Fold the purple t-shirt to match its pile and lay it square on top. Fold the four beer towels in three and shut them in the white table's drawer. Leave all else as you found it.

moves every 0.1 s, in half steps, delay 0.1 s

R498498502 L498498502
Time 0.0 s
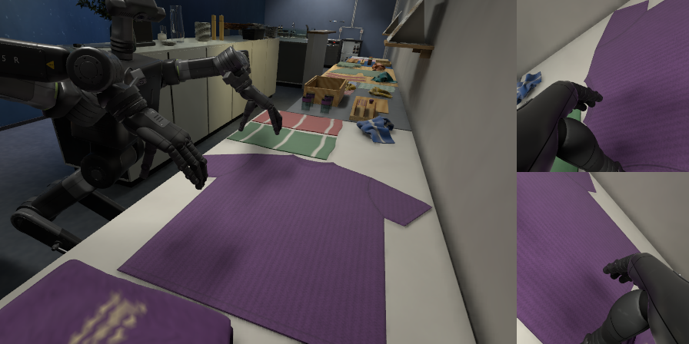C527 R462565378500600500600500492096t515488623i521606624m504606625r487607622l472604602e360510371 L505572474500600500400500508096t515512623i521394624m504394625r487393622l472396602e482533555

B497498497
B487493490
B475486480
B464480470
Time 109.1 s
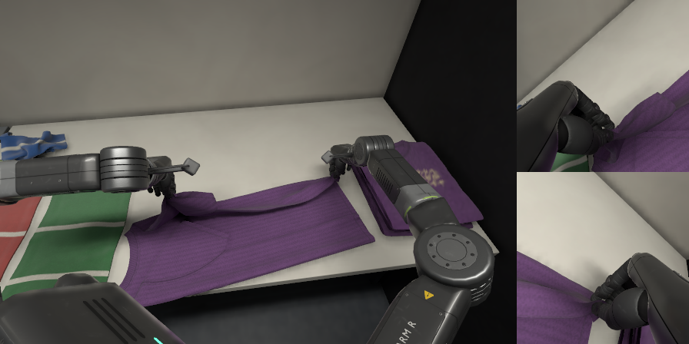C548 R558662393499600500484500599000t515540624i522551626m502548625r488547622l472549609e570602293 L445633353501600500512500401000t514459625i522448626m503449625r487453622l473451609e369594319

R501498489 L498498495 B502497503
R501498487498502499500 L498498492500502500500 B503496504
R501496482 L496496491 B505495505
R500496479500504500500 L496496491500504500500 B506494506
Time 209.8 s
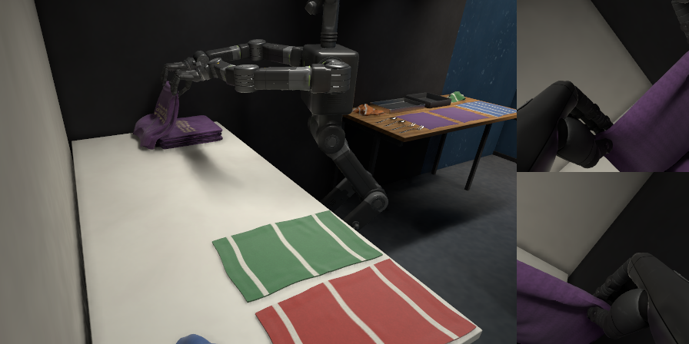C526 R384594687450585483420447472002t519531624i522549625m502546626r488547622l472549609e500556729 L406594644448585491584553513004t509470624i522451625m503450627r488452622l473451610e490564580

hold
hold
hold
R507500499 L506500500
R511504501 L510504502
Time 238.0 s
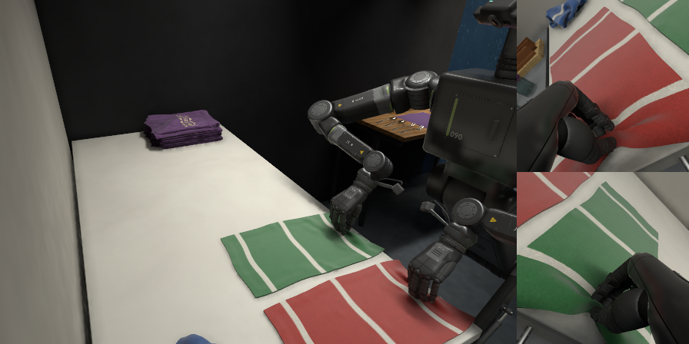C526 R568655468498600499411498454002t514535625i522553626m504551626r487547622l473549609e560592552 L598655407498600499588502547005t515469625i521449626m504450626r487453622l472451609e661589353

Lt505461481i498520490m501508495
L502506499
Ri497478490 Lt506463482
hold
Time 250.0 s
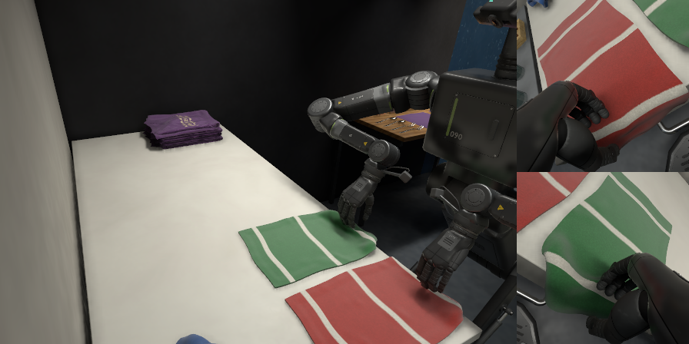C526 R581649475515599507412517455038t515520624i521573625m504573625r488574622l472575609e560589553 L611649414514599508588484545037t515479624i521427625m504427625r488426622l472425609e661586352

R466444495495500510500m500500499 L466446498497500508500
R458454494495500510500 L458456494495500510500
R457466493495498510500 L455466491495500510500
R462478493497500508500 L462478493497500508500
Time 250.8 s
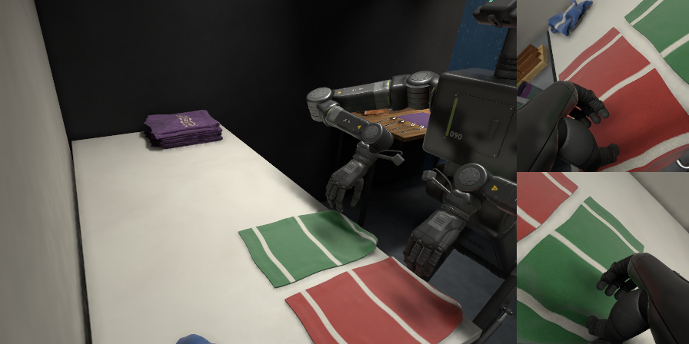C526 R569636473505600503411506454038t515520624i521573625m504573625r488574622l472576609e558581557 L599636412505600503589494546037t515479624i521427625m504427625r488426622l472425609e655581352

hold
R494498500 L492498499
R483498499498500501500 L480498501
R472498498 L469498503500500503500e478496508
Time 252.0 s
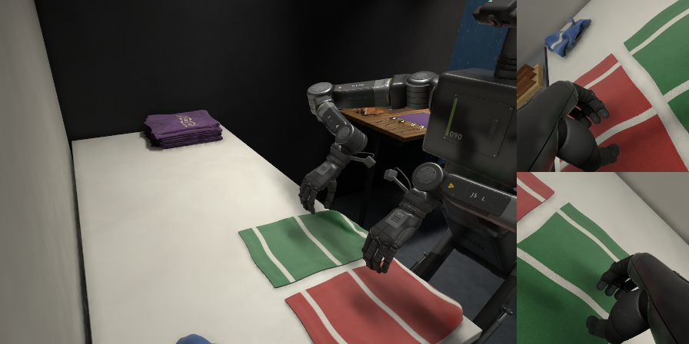C526 R546637470502600501411502454038t515520624i521573625m504573625r488574622l472576609e558577560 L573637414502600501589498546037t515479624i521427625m504427625r488426622l472425609e641581359

R442498492498498504500 L435500504
R440500491 L435502504
R441500493 L433500505498500504500e462494530
R440502491 L432502504
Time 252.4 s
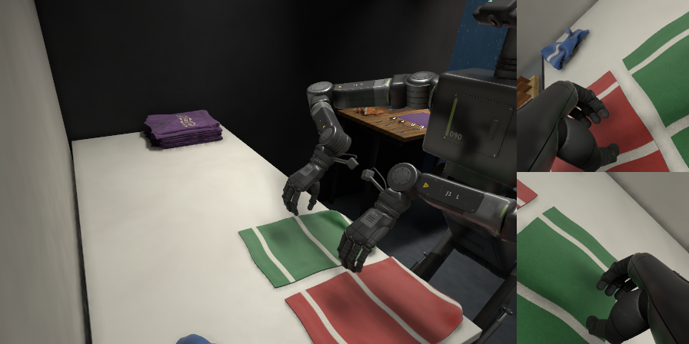C526 R533637469500600500412500453038t515520624i521573625m504573625r488574622l472576609e558576559 L559637415501600501589499546037t515479624i521427625m504427625r488426622l472425609e633581365

R440502491497502503500 L430502502
R434504491 L429504503500500503500
R433506490500500503500 L429506503
R433508490 L428510502500500503500
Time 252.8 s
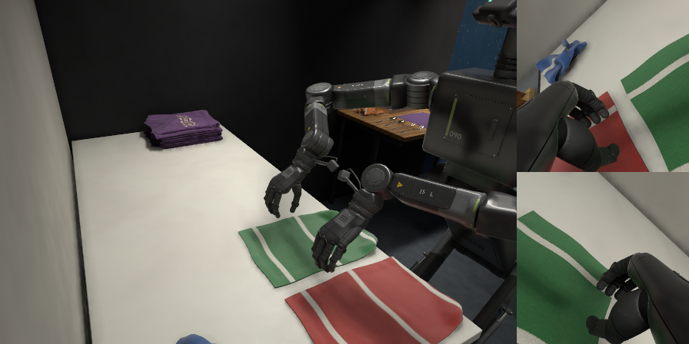C526 R520639467499600499411499454038t515520624i521573625m504573625r488574622l472576609e557576556 L543638416500600500589501546037t515479624i521427625m504427625r488426622l472425609e625581372

R436510490500500503500e489500472 L429512503e463500548
R438512490e489500472 L433514502498500504500
R444516490e491504471 L438516501
R454520492 L449522499
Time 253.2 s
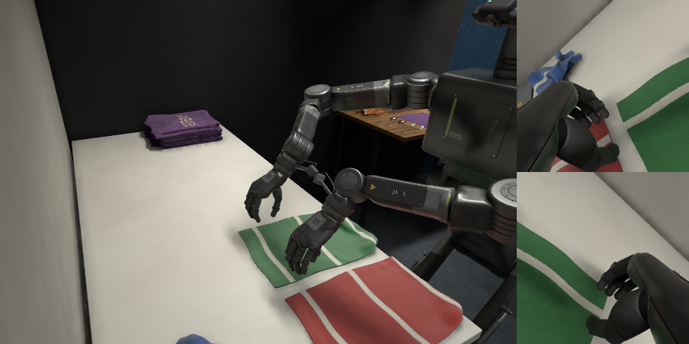C526 R506642465499600499411498453038t515520624i521573625m504573625r488574622l472576609e554576551 L528642416499600499589502546037t515479624i521427625m504427625r488426622l472425609e617581382

R459524493498500501500 L457524500
R471530494 L467530499
R479534494 L477536498
R489532496 L489534499
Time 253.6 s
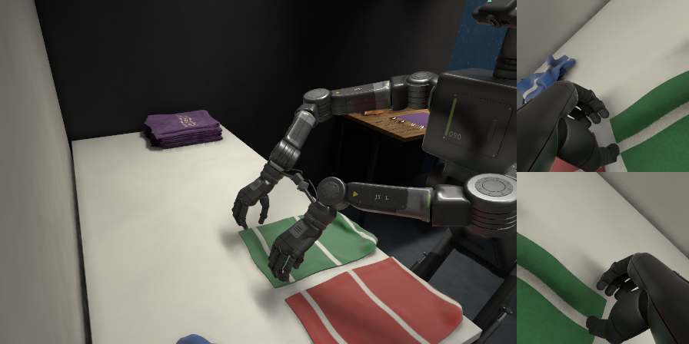C526 R497648463499600499412498453038t515520624i521573625m504573625r488574622l472576609e553579545 L519648416498600499589502546037t515479624i521427625m504427625r488426622l472425609e612583392

R493524498 L494524500
R499512498 L497512500
hold
hold
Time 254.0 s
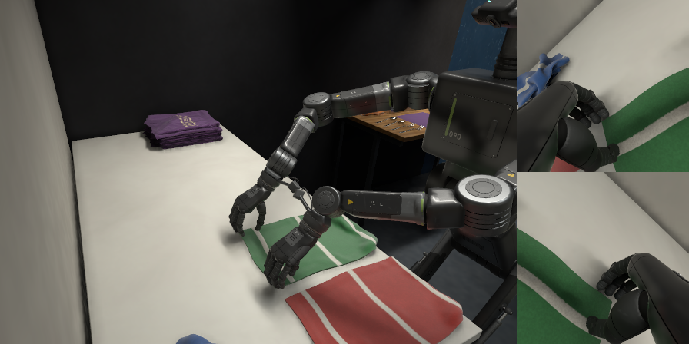C526 R496653463498600499412498453038t515520624i521573625m504573625r488574622l472576609e554582543 L517653416498600499589502546037t515479624i521427625m504427625r488426622l472425609e611586396

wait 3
R503496500 L503496497
hold
hold
R503496497
hold
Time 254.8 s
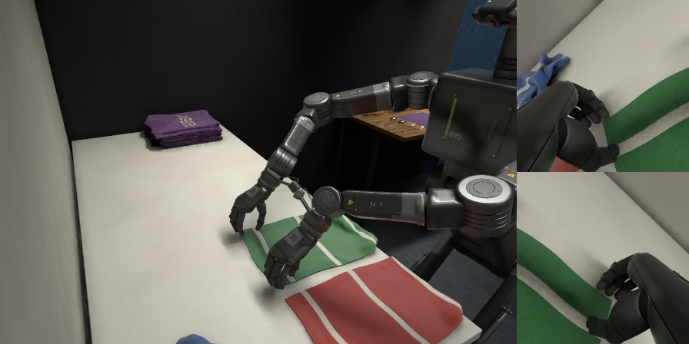C526 R496652463498600499411498454038t515520624i521573625m504573625r488574622l472576609e554582543 L517652416498600499589502546037t515479624i521427625m504427625r488426622l472425609e612586396

hold
R501498504 L502500506
R499502511 L501502513
R499504514 L499502517
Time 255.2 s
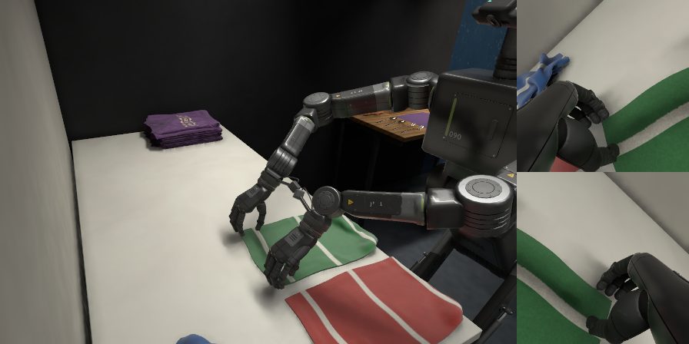C526 R496652463498600499412498453038t515520624i521573625m504573625r488574622l472576609e554582543 L517653416498600499589502546037t515479624i521427625m504427625r488426622l472425609e611586396

R499504514 L497502515
L499500508
hold
hold
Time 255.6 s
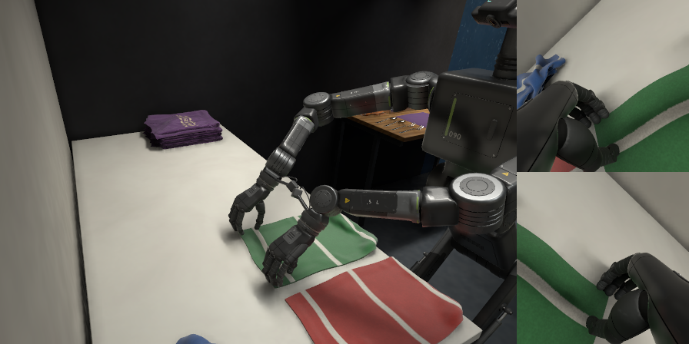C526 R495654466498600499411498454038t515520624i521573625m504573625r488574622l472576609e554582544 L516654419498600499589502546037t515479624i521427625m504427625r488426622l472425609e611587399

hold
hold
L503498500
R502500499 L503502500
R502504499 L502504499
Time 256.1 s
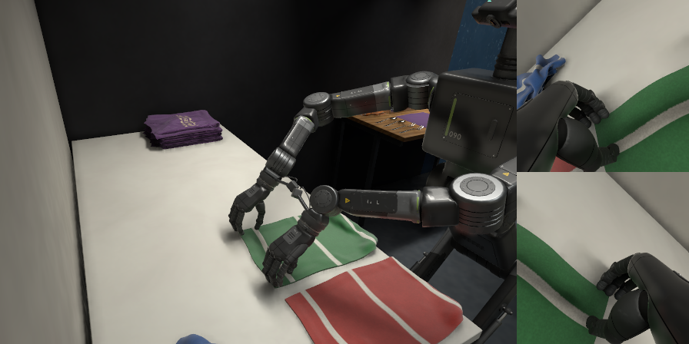C526 R495654466498600499412498453038t515520624i521573625m504573625r488574622l472576609e554582544 L516654419498600499589503546037t515479624i521427625m504427625r488426622l472425609e611587399

R503506500 L502504499
R503504500 L503504500
R503504500 L503504500
L503504500
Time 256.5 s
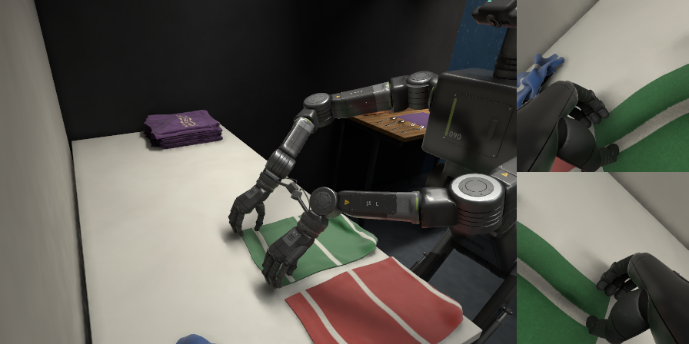C526 R495655466498600499412498453037t515520624i521573625m504573625r488574622l472576609e554583544 L516655419498600499589503546037t515479624i521427625m504427625r488426622l472425609e611588400

hold
R502502499
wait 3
R503504500
Rt500500501 L504504499t501500500
L504506499t502500501
hold
R503506500 Lt502501501
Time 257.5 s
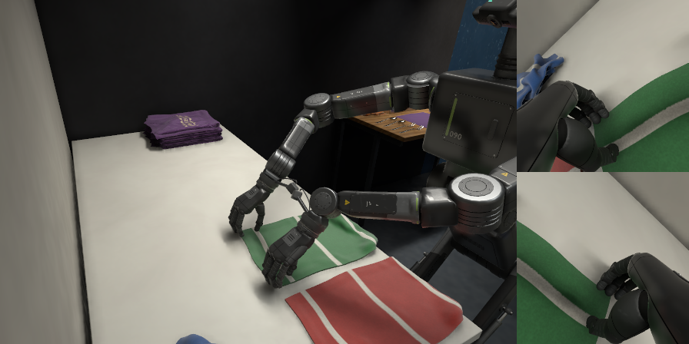C526 R495655466498600499411498454037t515521625i521573625m504573625r488574622l472576609e554583544 L516655419498600499589503546037t514479624i521427625m504427625r488426622l472425609e610588400

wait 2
Rt500507500i500495500m500496501r500495500l500496500 Lt501494500i500505500m500505500r500505500l500506500
hold
Ri500495500m500495500r500495500l500496500 Lt500494500m500505500r500505500l500506500
Rt500507500i500494500m500494500r500495500l500495500 Lt500494499i500505500m500505500r500505500l500505500
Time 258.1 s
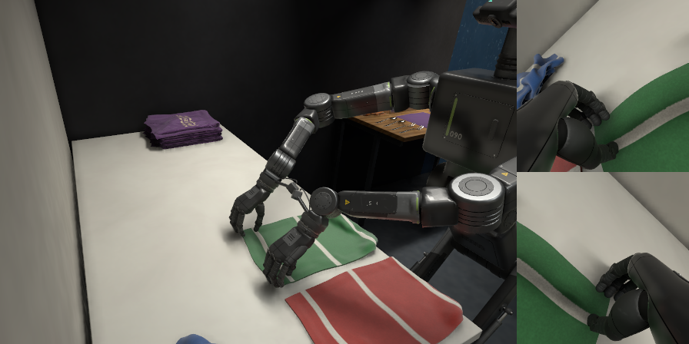C526 R495655466498600499411498454030t515524625i521569626m504569626r488569622l472572609e554583544 L516655419498600499589502546030t515476625i521431625m504431625r488431622l472430609e610588400

R500506500t500507500m500494500r500495500l500495500 Lt500494499m500505500r500505500l500505500
Rt501507499i500494500m500495500r500495500l500495500 Li500505500m500505500r500505500l500505500
Rt501508499i500494500m500494500r500495500l500494500 Lt501496500i500505500m500505500r500505500l500505500
R503504500t501507499i500494500m500494500r500495500l500494500 Lt501497500i500505500m500505500r500505500l501505500
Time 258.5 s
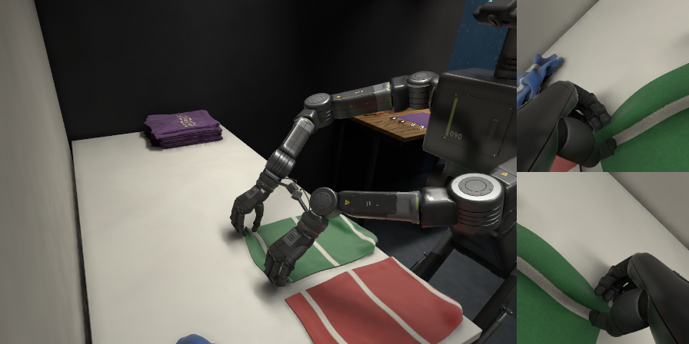C526 R495655466498600499411498454018t515530625i521563626m504563626r488564622l472566609e554583543 L516655419498600499589503546019t514471624i521436625m504437625r488437622l472436609e610588400

Ri500494500m500494500r500495500l500494500 Lt501497500i500505500m500505500r500505500l501505500
R503504500t500505500i500494500m500494500r500495500l501494500 L503506497t500496500i500505500m500505500r500505500l500504500
R503506500t500505500i500493500m500494500r500495500l501494500 Li500505500m500505500r500505500l500504500
Rt500505500i500493500m500494500r500495500l500494500 Lt500496500i500505500m500505500r500505500l500504500
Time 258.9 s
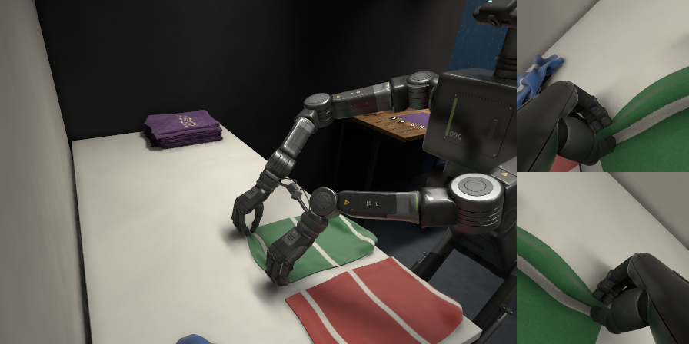C526 R495655465498600499412498453006t515535625i521556626m504556626r488557622l472558610e554583544 L516655419497600499589503546011t515468624i521442626m504443625r488443622l472442609e610588400

Rt500503499i500492498m500494499r500495500l500494500 Lt500495500i500506500m500505500r500505500l500504500
Rt500502499i500492498m500493499r500494500l500494500 Lt500494500i500506500m500506500r500505500l500504500
Rt501512497i499493498m500496498r500493500l500495500 Lt500498499i500507499m500501499r500505500l500504500
R504506502t502526491i498488495m501494496 L506506498i500508498r500505500l500505500
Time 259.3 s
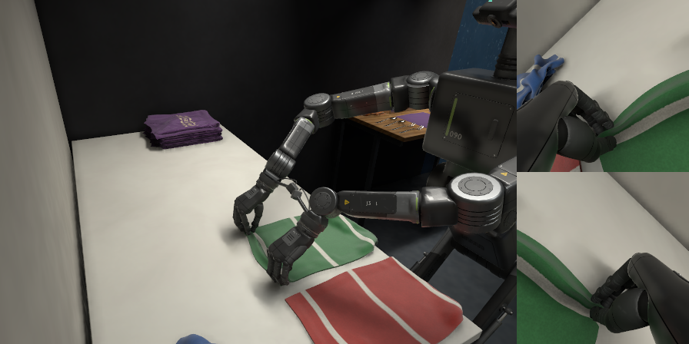C526 R495655465498600498412497454002t515533625i522550626m504551626r487551622l472551610e554583543 L516655419497600499589503546007t515468626i521446626m504445627r487449622l472447609e610588400

Rt504538483i497481491m501491494 Lt501482494i499509496m500506497
Rt505539480i498479490m501490494 Lt503468488i498515493m501510496
R501506502501502502500 Lt505459482i498519491m501513495
hold
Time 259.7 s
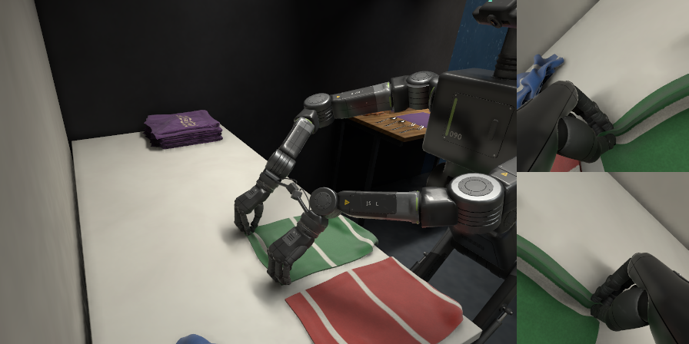C526 R495655465498600499411497454000t515537625i522551626m504551626r487547622l472549610e554583544 L516655419497600499589503546002t515465624i518449625m504447625r487453622l472451609e610588400

L505506496t505464482
Rt505537481 L503508497t504463482i499521490
Lm500511494
L503506497
hold
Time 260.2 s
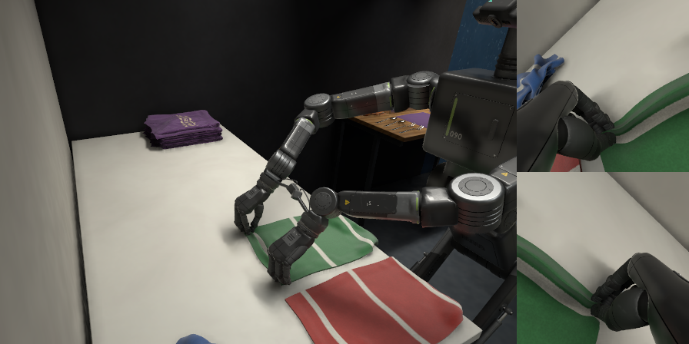C526 R495655465497600499411497454000t515537625i521551626m504551626r487547622l472549610e554583543 L516655419497600499589503546001t517464625i521449626m504448626r487453622l472451609e610588400

hold
hold
hold
hold
hold
R501508502
hold
R504506502
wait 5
R497504500 L500502497
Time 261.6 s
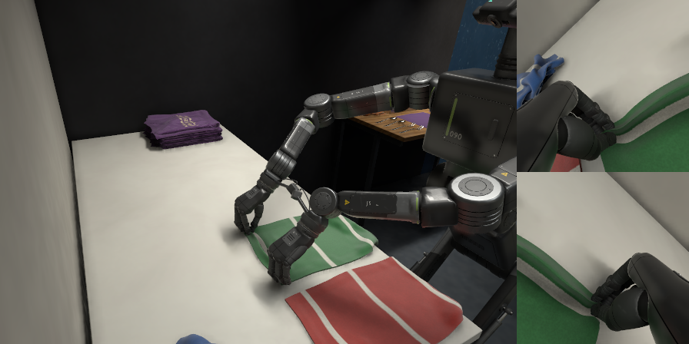C526 R495655465497600499411497454000t515537625i521551626m504552626r487547622l472549610e554583544 L516655419497600499589503546001t517464625i522449626m503448626r487453622l472451609e610588400

R492500499500498500500 L496498495498498501500
R485494497500498503500 L489494491498498504500
R479488494497500505500 L484488488497500505500
R474486491497500508500 L480486486495500507500
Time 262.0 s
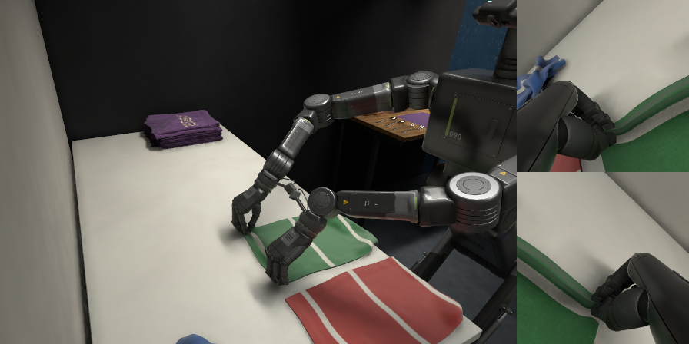C526 R492655465496600498412496453000t515537625i521551626m504551626r487547622l472549610e554583543 L514654418496600498588504546001t517464625i522449626m503448626r487453622l472451609e610588401

R468488491495500510500 L475488487495500510500
R465492490495500512500 L473492484495500512500
R464494489495500512500 L470494484495500512500
R463494487493500514500 L470496484493498514500
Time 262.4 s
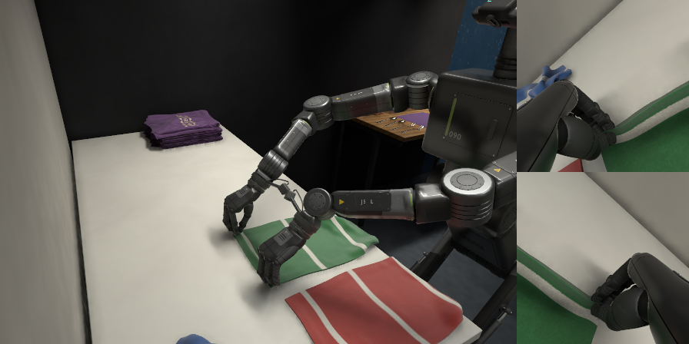C526 R485653462490599494412488454000t515538625i521551626m504552626r487547622l472549610e554584540 L508653416489599495588512546001t517464625i522449626m503448626r487453622l472451609e609587405

R463496487493500514500 L471496485492498515500
R468498488493500514500 L473498487492500515500
R474498491493502514500 L477498488492500512500
R481498493496502511500 L485498492495500510500
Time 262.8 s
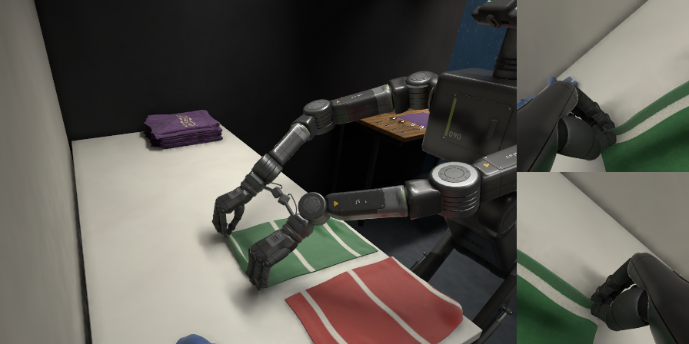C526 R477652459481598490414478454000t515538625i521551626m504552626r487547622l472549610e554586536 L501652413480598490586522545001t517464625i522448626m503448626r487453622l472451609e607587413

R486498496497500508500 L492498494495500507500
R495498497 L499498493
R499498498
hold
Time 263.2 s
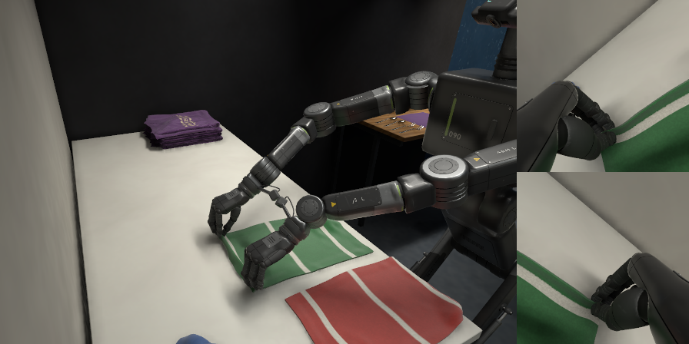C526 R474653458477596487415473455000t515538625i521551626m504552626r487547622l472549610e554588534 L498652412477596488585526545001t517464625i522448626m503448626r487453622l472451609e606587422

hold
hold
R504490502 L506490498
R507482502 L509480498500500503500
R511472504500502503500 L513472499
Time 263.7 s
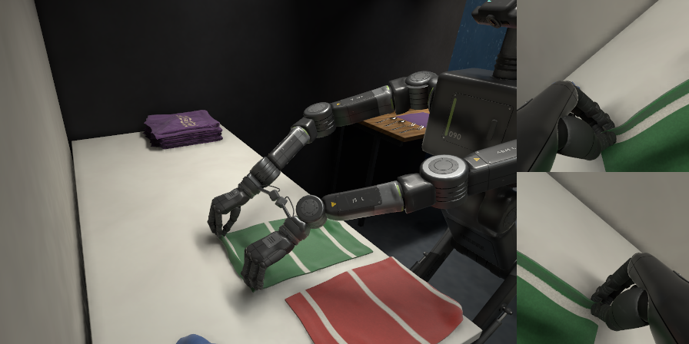C526 R474652458477596487415473455000t515538625i521551626m504552626r487547622l472549610e554588534 L498652412477596488585526545001t517464625i522448626m503448626r487453622l472451609e606587421

R514466504e497484521 L518468500
R521462509e497478527 L521462503
R525460510 L525458507498502501500
R529462515 L530462511e506480449
